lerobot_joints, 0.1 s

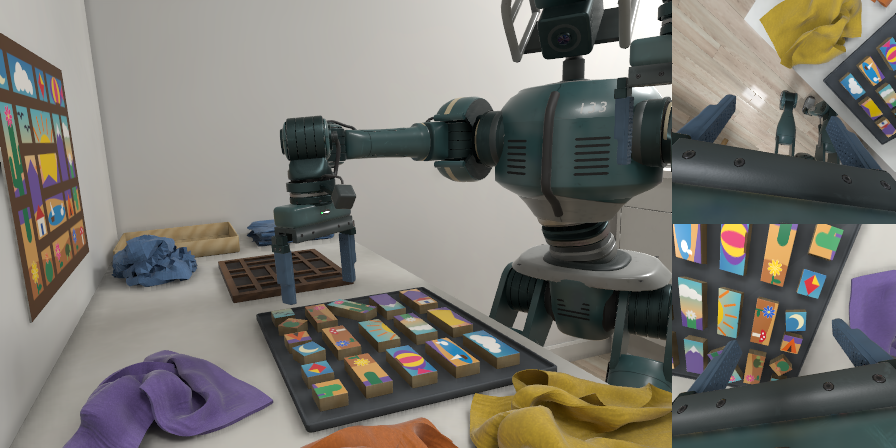R joints 91 32 -88 75 -88 92 -44, 554 -179 122, -1 4 -100, 100 -4 -1, 110. L joints 135 50 -110 105 -60 98 -128, 403 234 294, 0 0 -100, 0 -100 0, 110. Torso joints 330. Base. Camera 1042 314 338, -72 -67 -18, -67 74 -6
{"right_j1.pos": 91.5, "right_j2.pos": 32.1, "right_j3.pos": -87.7, "right_j4.pos": 75.4, "right_j5.pos": -87.9, "right_j6.pos": 92.1, "right_j7.pos": -44.5, "right_grip.pos": 100, "left_j1.pos": 134.6, "left_j2.pos": 50.1, "left_j3.pos": -109.8, "left_j4.pos": 104.6, "left_j5.pos": -59.5, "left_j6.pos": 98.2, "left_j7.pos": -128.2, "left_grip.pos": 100, "t1.pos": 329.8, "forward.pos": 0.0, "left.pos": 0.0, "turn_left.pos": 0.0}

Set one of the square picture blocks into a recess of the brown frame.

{"right_j1.pos": 89.4, "right_j2.pos": 31.1, "right_j3.pos": -88.3, "right_j4.pos": 71.0, "right_j5.pos": -90.6, "right_j6.pos": 91.1, "right_j7.pos": -38.4, "right_grip.pos": 100, "left_j1.pos": 134.6, "left_j2.pos": 50.1, "left_j3.pos": -109.8, "left_j4.pos": 104.5, "left_j5.pos": -59.4, "left_j6.pos": 98.4, "left_j7.pos": -128.2, "left_grip.pos": 100, "t1.pos": 329.1, "forward.pos": -0.2, "left.pos": 0.0, "turn_left.pos": 0.0}
